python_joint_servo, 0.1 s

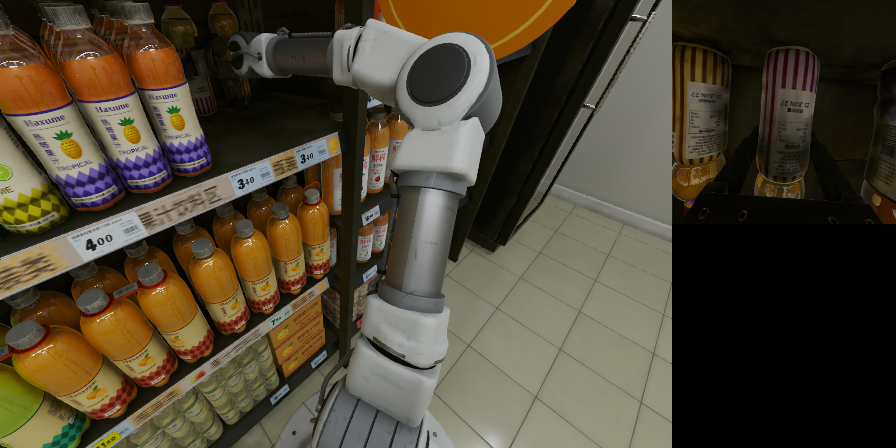R joints -110 -38 -103 87 152 -4 171, 706 -143 1200, 97 14 -17, -14 99 0, 61. Torso joints 155. Camera -18 83 1340, 56 -51 -65, -67 -74 0
arm.servo_j([-1.918, -0.662, -1.801, 1.520, 2.648, -0.074, 2.985])
arm.gripper.move(0.061)
torso.move(0.155)

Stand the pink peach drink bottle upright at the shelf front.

arm.servo_j([-1.917, -0.660, -1.798, 1.516, 2.649, -0.080, 2.985])
arm.gripper.move(0.051)
